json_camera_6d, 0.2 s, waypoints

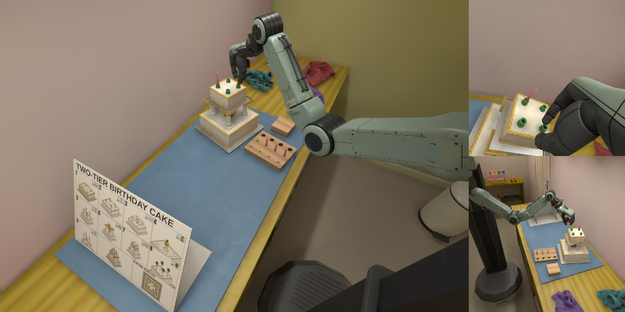R 14 -309 876, -4 59 80, -43 -74 52, 8, tips 20 37 149, 21 75 150, 8 52 89, -13 48 79. Base. Camera 790, -1 -66 -75
{"arm": {"position": [0.014, -0.309, 0.876], "rotation": [-0.903, 0.321, -0.284, -0.427, -0.739, 0.521], "gripper": 0.008, "thumb": [0.020, 0.037, 0.149], "index": [0.021, 0.075, 0.150], "middle": [0.008, 0.052, 0.089], "ring": [-0.013, 0.048, 0.079]}, "base": [0.000, 0.000, 0.000]}

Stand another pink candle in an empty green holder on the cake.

{"arm": {"position": [0.051, -0.268, 0.885], "rotation": [-0.903, 0.322, -0.284, -0.428, -0.724, 0.540], "gripper": 0.008, "thumb": [0.020, 0.037, 0.149], "index": [0.021, 0.075, 0.150], "middle": [0.008, 0.052, 0.089], "ring": [-0.014, 0.049, 0.080]}, "base": [0.000, 0.000, 0.000]}
